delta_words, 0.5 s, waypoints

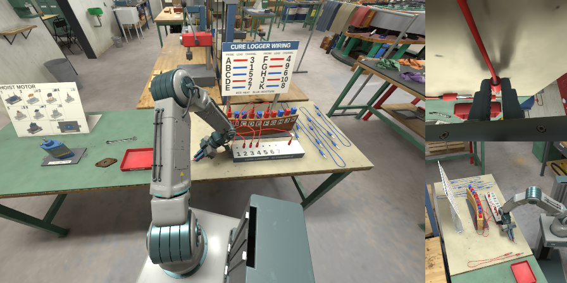R -83 651 488, -67 72 -16, 24 0 -97, 12. Base. Head -77 47. Camera 680, 0 73 68, 100 0 0

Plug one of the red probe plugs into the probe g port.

R right 7 up 108 away 2 tipaway 11 ccw 8 tipright 10 close 11 B500500500
